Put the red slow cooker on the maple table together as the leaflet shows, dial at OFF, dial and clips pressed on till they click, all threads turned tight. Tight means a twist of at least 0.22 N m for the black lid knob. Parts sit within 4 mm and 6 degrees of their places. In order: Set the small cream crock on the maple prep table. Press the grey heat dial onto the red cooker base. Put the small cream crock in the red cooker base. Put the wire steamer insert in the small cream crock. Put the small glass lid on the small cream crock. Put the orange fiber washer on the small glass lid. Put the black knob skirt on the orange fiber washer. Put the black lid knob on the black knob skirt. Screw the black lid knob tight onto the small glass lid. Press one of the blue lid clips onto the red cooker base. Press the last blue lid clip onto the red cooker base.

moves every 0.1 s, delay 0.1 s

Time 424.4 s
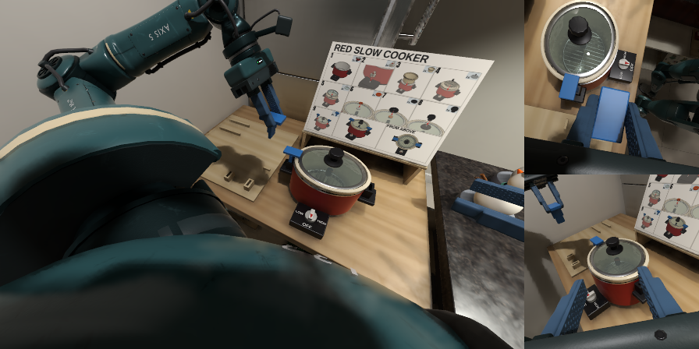C549 R576560289450531581585500553060e591595191 L509556333546585475452500412031e415538337 E550549

L548500484
L551500495
L552501502
Re501500500 L552503506e551502519
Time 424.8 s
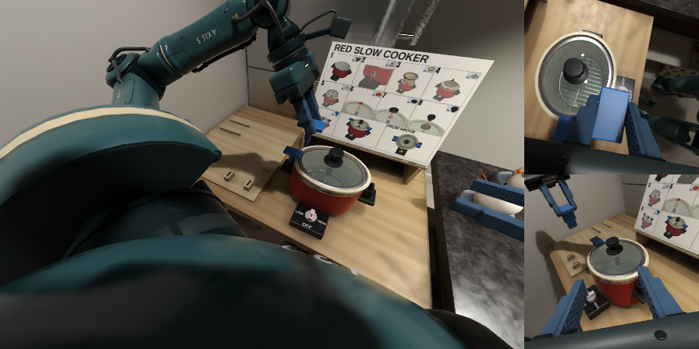C549 R576560289450531581585500553060e591595191 L530556329546585474452500413031e437540350 E550549

L552508507500499499500
L550515506
L543527502
L535535498
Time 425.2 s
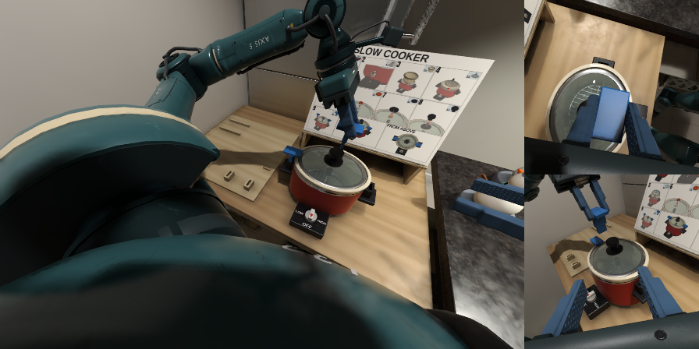C548 R581556292448531580584500554060e597591194 L555559333547585475454499411031e460539355 E550549

L526535497
L517529498
L508518499
L502506500
